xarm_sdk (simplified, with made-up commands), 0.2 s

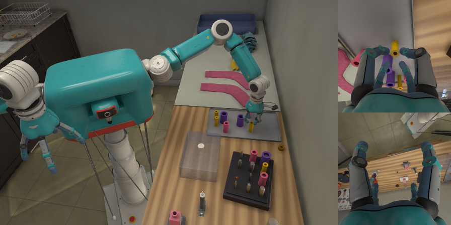R 468 -135 485, 0 0 -100, 0 100 0, 126, tips 0 -73 123, 72 0 123, 0 72 123, -72 0 123. L 229 670 84, -1 0 -100, 100 2 -1, 34, tips 0 24 123, 24 0 123, 0 -23 123, -24 0 123. Base. Camera 989 54 969, -73 19 -66, 31 95 -8
right.set_servo_cartesian([467.6, -135.5, 485.3, -179.9, 0.0, -179.9])
right.set_gripper_position(850)
right.move_thumb(0.0, -72.6, 123.2)
right.move_index(72.4, 0.0, 123.3)
right.move_middle(0.0, 72.4, 123.3)
right.move_ring(-72.4, 0.0, 123.3)
left.set_servo_cartesian([229.4, 670.0, 83.7, -179.5, 0.2, 91.2])
left.set_gripper_position(227)
left.move_thumb(0.0, 23.6, 123.0)
left.move_index(23.6, 0.0, 122.8)
left.move_middle(0.0, -23.5, 123.2)
left.move_ring(-23.6, 0.0, 122.9)
base.move(0.0, 0.0, 0.0)

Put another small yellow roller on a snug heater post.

right.set_servo_cartesian([467.5, -135.4, 485.3, -180.0, 0.0, -180.0])
left.set_servo_cartesian([229.3, 669.8, 81.9, -179.4, 0.2, 91.2])
left.move_thumb(0.0, 23.7, 123.0)
left.move_index(23.3, 0.0, 122.7)
left.move_middle(0.0, -23.6, 122.7)
left.move_ring(-24.0, 0.0, 123.0)
base.move(-0.1, 0.0, 0.0)
